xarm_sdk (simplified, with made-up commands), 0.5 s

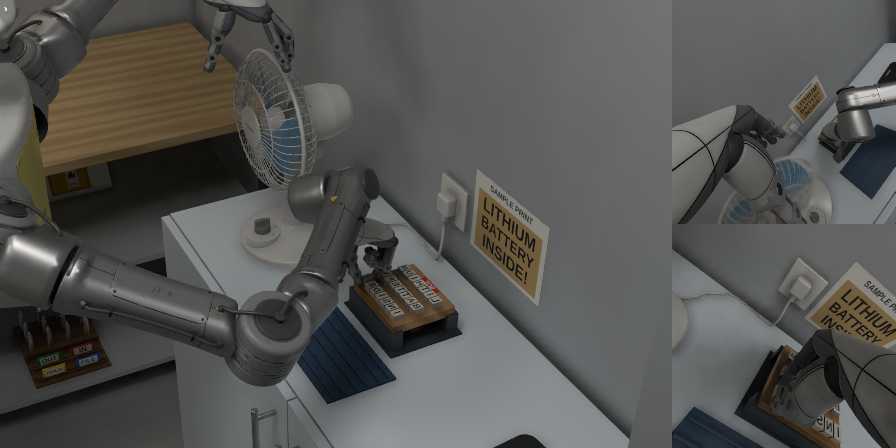R 653 52 874, 0 0 -100, 95 32 0, 6, tips 16 35 134, 17 66 135, 7 49 68, -11 46 60. L 465 144 1248, 0 0 -100, -100 0 0, 104, tips 9 10 133, 25 -112 135, 6 -113 135, -11 -113 131. Base. Camera 355 -1420 1990, 13 82 -56, 99 -16 1
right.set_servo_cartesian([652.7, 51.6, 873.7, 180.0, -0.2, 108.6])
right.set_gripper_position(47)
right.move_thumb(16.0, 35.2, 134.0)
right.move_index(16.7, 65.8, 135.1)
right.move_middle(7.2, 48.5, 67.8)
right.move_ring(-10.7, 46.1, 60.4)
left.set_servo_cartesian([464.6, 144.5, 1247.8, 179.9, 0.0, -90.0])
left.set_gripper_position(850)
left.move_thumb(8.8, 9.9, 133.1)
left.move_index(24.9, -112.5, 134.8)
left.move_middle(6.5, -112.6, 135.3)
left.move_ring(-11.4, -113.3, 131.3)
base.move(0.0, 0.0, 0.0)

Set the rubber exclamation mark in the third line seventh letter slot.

right.set_servo_cartesian([652.7, 50.5, 870.8, 180.0, -0.1, 108.6])
right.set_gripper_position(0)
right.move_thumb(16.0, 43.1, 132.0)
right.move_index(17.7, 57.7, 133.0)
right.move_middle(7.1, 48.3, 67.5)
right.move_ring(-10.6, 45.7, 60.5)
left.set_servo_cartesian([464.5, 144.4, 1247.9, 179.9, 0.1, -90.0])
base.move(0.1, 0.0, 0.0)
